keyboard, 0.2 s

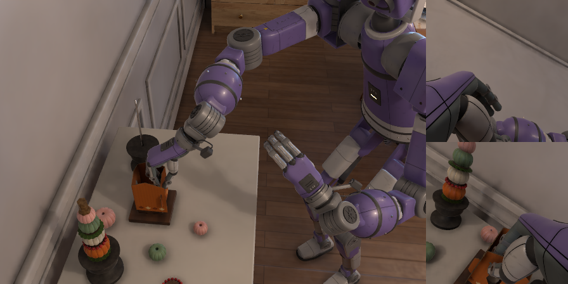R -141 870 743, -9 99 -14, -99 -10 -6, 0, tips 15 39 124, 21 53 126, 3 51 126, -12 48 122. L 153 716 741, -49 -9 87, 44 83 33, 40, tips 15 -19 124, 21 -74 125, 4 -74 125, -13 -75 122. Base. Camera 994, -1 69 72, 100 1 0

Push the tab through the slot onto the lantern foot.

R> f1
